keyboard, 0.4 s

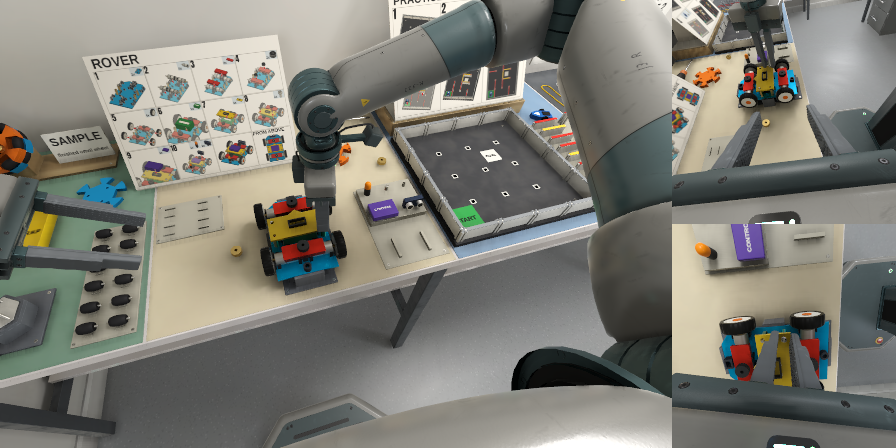R -25 502 384, 0 100 -1, 4 -1 -100, 18. L -303 392 263, 79 57 22, 27 0 -96, 70. Base. Camera 588, 0 80 60, 100 0 0

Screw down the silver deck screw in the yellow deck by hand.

R> e39 x11
